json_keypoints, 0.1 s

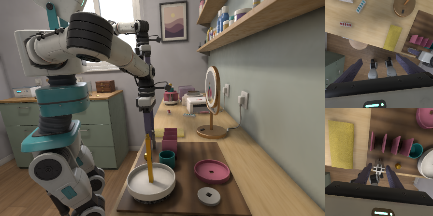R 381 -273 76, 0 0 -100, -41 -91 0, 54. L 440 -12 291, 0 0 -100, 0 -100 0, 128. Base. Camera 228 -921 361, 30 92 -25, 94 -33 -5
{"right": {"points": [380.6, -272.9, 195.8, 396.2, -239.3, 75.8, 365.6, -306.9, 75.9]}, "left": {"points": [440.4, -12.2, 411.0, 440.5, -86.2, 291.1, 440.3, 61.8, 291.0]}, "base": [0.0, 0.0, 0.000]}

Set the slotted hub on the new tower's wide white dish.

{"right": {"points": [380.1, -273.1, 195.7, 391.5, -248.6, 75.7, 369.3, -298.0, 75.8]}, "base": [-0.2, 0.0, 0.000]}
